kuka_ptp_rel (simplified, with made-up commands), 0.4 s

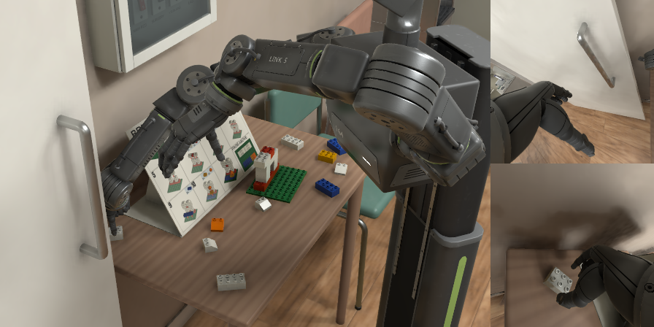R joints 76 22 -128 46 79 -73 135, 582 -345 42, 0 0 -100, -14 -99 0, 33, tips 12 8 104, 13 70 105, 6 37 62, -8 34 55, -18 33 50. L joints 139 28 -116 117 90 -67 86, 471 54 448, 0 0 -100, -100 0 0, 81, tips 13 10 103, 18 -89 104, 3 -90 105, -11 -90 102, -24 -88 86. Torso joints 742. Base. Camera 700 963 1058, -28 -79 -55, -94 33 0

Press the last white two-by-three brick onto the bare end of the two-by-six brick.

R: PTP_REL {A1 -0.09, A2 0.09, A3 0.17, A4 -0.01, A5 -0.17, A6 -0.02, A7 -0.03}
R: GRIP(33.1)
